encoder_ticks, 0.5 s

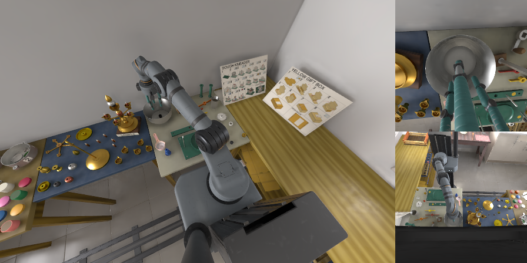R joints 1 -20 66 41 -24 82 -44, 717 172 138, 7 2 -100, 64 -76 3, 55. Torso joints 802. Base. Head -22 58. Camera 4 143 822, 49 -20 -85, -37 -93 0
2055,1821,2795,2516,1775,2982,1544,55,802,0,0,2048,1798,2707

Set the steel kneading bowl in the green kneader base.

2076,1796,2868,2535,1815,2868,1588,55,802,0,0,2048,1800,2705
